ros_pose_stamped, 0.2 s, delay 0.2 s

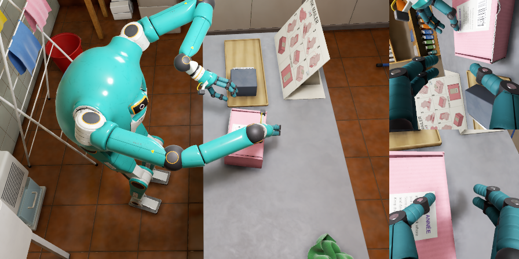R 683 38 104, 15 64 -76, 98 0 20, 60, tips 0 -39 145, 12 38 147, -12 38 147. L 509 102 199, 81 -7 -58, -58 5 -81, 49, tips 0 34 145, 12 -32 146, -12 -33 146. Base. Camera 707 -810 1386, -21 51 -84, 96 27 -7
right_pose: {position: {x: 0.6829, y: 0.0377, z: 0.1042}, orientation: {x: -0.637, y: -0.688, z: -0.304, w: 0.170}}
right_gripper: {position: 0.0597}
right_thumb: {thumb_x: 0.0000, thumb_y: -0.0387, thumb_z: 0.1452}
right_index: {index_x: 0.0115, index_y: 0.0381, index_z: 0.1466}
right_middle: {middle_x: -0.0115, middle_y: 0.0381, middle_z: 0.1470}
left_pose: {position: {x: 0.5093, y: 0.1024, z: 0.1988}, orientation: {x: -0.600, y: 0.656, z: -0.335, w: 0.311}}
left_gripper: {position: 0.0492}
left_thumb: {thumb_x: 0.0000, thumb_y: 0.0338, thumb_z: 0.1451}
left_index: {index_x: 0.0115, index_y: -0.0324, index_z: 0.1463}
left_middle: {middle_x: -0.0115, middle_y: -0.0326, middle_z: 0.1464}
base: {forward: 0.0000, left: 0.0000, turn_left: 0.000}

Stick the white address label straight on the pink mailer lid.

right_pose: {position: {x: 0.6852, y: 0.0251, z: 0.1126}, orientation: {x: -0.638, y: -0.688, z: -0.302, w: 0.167}}
right_gripper: {position: 0.0601}
right_thumb: {thumb_x: 0.0000, thumb_y: -0.0398, thumb_z: 0.1456}
right_index: {index_x: 0.0115, index_y: 0.0383, index_z: 0.1466}
right_middle: {middle_x: -0.0115, middle_y: 0.0386, middle_z: 0.1469}
left_pose: {position: {x: 0.5104, y: 0.1028, z: 0.1977}, orientation: {x: -0.600, y: 0.656, z: -0.335, w: 0.311}}
left_gripper: {position: 0.0496}
left_thumb: {thumb_x: 0.0000, thumb_y: 0.0336, thumb_z: 0.1452}
left_index: {index_x: 0.0115, index_y: -0.0322, index_z: 0.1463}
base: {forward: 0.0000, left: -0.0002, turn_left: 0.000}
